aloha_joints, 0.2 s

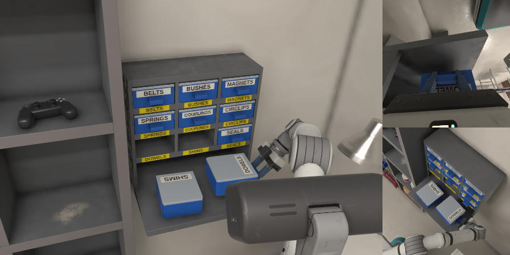R joints 32 39 78 35 85 -127, 607 -191 63, 6 64 -76, -100 9 0, 44. Torso joints 368. Base. Camera -283 381 868, 81 -29 -51, -32 -95 3
[0.560, 0.679, 1.353, 0.617, 1.489, -2.215, 0.40, 0.368, 0.000, 0.000, 0.000]

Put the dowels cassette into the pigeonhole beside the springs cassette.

[0.609, 0.514, 1.557, 0.679, 1.394, -2.143, 0.30, 0.368, 0.000, 0.000, 0.000]
